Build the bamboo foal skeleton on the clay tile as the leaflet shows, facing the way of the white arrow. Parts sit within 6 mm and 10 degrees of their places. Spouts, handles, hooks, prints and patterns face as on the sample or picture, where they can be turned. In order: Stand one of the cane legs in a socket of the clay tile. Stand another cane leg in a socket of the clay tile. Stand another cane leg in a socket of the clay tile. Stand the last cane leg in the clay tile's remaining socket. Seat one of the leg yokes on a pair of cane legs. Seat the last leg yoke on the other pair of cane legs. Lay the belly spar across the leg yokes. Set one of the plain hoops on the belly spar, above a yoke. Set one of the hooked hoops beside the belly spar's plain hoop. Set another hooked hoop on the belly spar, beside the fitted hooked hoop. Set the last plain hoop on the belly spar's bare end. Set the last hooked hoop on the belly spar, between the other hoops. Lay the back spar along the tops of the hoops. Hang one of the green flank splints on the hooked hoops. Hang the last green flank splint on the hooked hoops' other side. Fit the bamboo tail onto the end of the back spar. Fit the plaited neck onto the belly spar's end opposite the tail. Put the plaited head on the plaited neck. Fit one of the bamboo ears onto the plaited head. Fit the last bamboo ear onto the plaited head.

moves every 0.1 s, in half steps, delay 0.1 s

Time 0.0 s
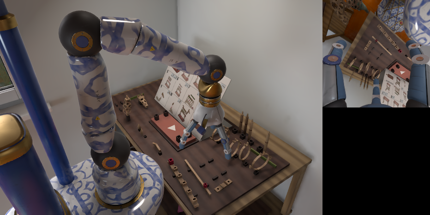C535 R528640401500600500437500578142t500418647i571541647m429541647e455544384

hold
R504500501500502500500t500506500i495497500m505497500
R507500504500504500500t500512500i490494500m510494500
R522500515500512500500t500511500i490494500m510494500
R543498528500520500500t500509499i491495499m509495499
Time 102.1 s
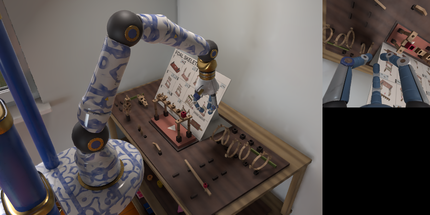C535 R537653462504600502452500588022t500481647i516509647m484510647e472554422

R538498474499538502500
R535498475502538501500
R534500473502538501500
R536500473500538500500
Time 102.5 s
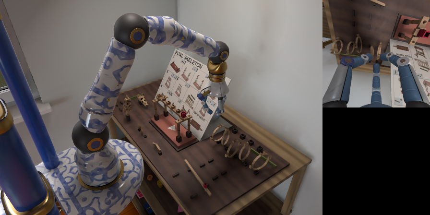C535 R545653456503600501482499598022t500481647i516509647m484510647e476556423

R536500473500538500500
R535500475500538500500
R536500473500538500500
R536500473500538500500
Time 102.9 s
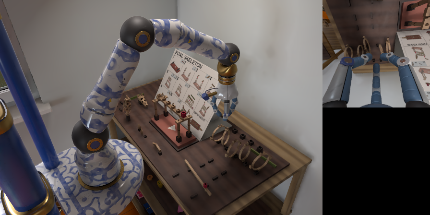C535 R553653450503600500510499599022t500481647i516509647m484510647e480558423

R536498473500538500500
R535498475499538502500
R538500474499538502500
R536502473500538500500
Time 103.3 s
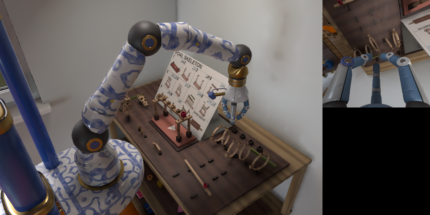C535 R561653445501600500538500593022t500481647i516509647m484510647e485562424

R534510473500538500500
R533522475500538500500
R532544479500538500500
R526560483500538500500
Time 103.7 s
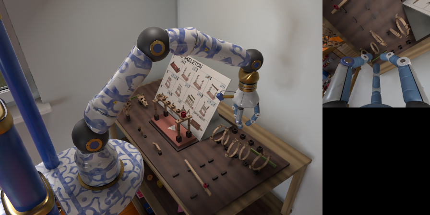C535 R568657439501600499562500578022t500481647i516509647m484510647e490567424

R519564487498538499500
R513560492498536499500
R508540494501524498500
R503520497501514498500
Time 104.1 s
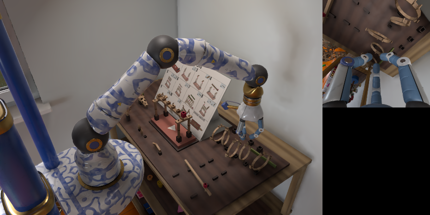C535 R572670437500600498581501559022t500481647i516509647m484510647e497574426

R501506498500508500500
R499502502
R500500500
hold
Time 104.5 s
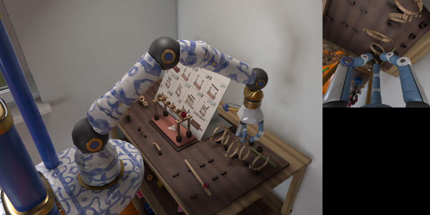C535 R572671436500600498583501555022t500481647i516509647m484510647e498575427

hold
R500500500
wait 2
R500510500
R500522500503500499500e505508506
R500534500
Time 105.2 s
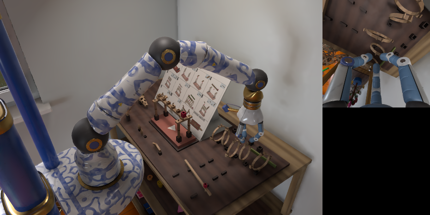C535 R572673436500600499583501555022t500481647i516509647m484510647e498575427

R498540499502498501500t500503500i497499500m502498500
R500532500t500505500i496498500m504497500
R500518500t500505500i495497500m505497500
R500508500t500505500i495497500m505497500
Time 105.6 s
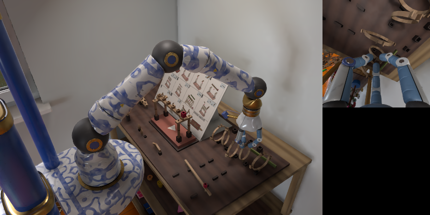C535 R572680436500600500583500556016t500484647i514508647m486508647e500578428

Rt500505500i495497500m505497500
Rt500505500i495497500m505497500
Rt500505500i495497500m505497500
Rt500503500i500500499m501500499
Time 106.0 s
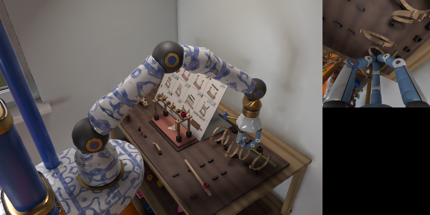C535 R572680436500600500583500556005t500490647i510505648m490505648e500578428

Rt500503498i494497496m506497496
Rt500505496i491495494m509495494
hold
Ri492496496m508496496
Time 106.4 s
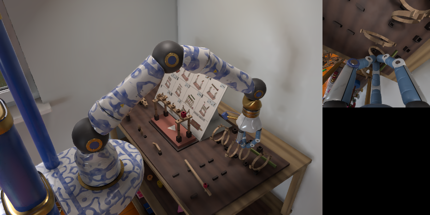C535 R572680436500600500583500556002t500491646i508504646m492504646e500578428

Ri493497497
hold
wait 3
R500494500
R498486499
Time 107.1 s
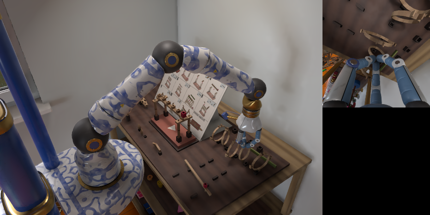C535 R572680436500600500583500556002t500491646i508504646m492504646e500578428

R498466499
R500444500
R500422500
R497408501
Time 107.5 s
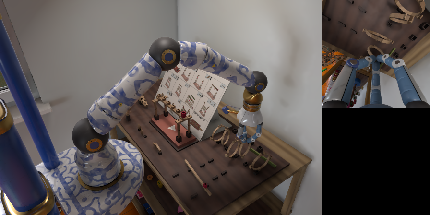C535 R572672436500600500583500556002t500491646i508504647m492504646e498575427

R492402506
R483402515
R466406529500502500500
R448412545
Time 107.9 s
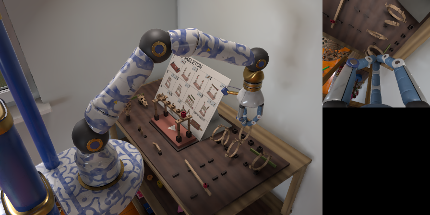C535 R569651439501600500583500556002t500491646i508504647m492504646e492568425

R434424555
R428438563501500503500
R421456570501502503500
R418474573
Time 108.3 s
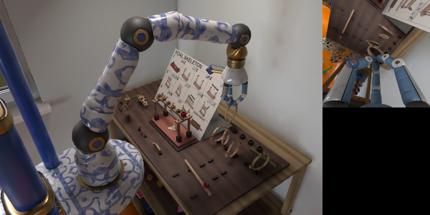C535 R556636451501600500583499555002t500491646i508504647m492504646e479559426

R418490575i493497496m506497497
R416498574
R416500574501502503500
R416500574
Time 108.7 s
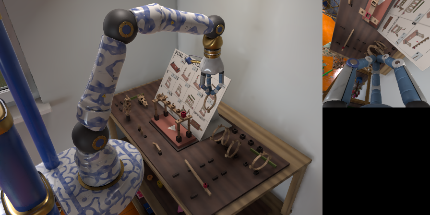C535 R538634467501600500584499554002t500491646i508504646m492504647e468554428

R416500574
R416500574500502500500
R418498575
R416498574
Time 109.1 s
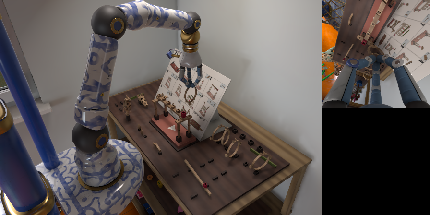C535 R520634483501600500585499553002t500491646i508504646m492504647e460552429

R415500576501502503500
R418500575
R418500575
R418500573e474506530
